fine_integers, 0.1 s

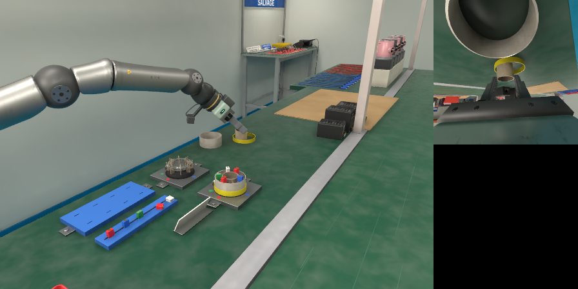R 828 -377 48, 53 -47 -71, 66 75 0, 37. Base. Camera -23 -879 386, 76 53 -37, 57 -82 -1
82785,-37726,4777,8431,22293,-3549,3729,0,0,0

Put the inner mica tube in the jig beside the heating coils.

82473,-37641,4775,8531,22263,-3591,3544,-11,-1,0
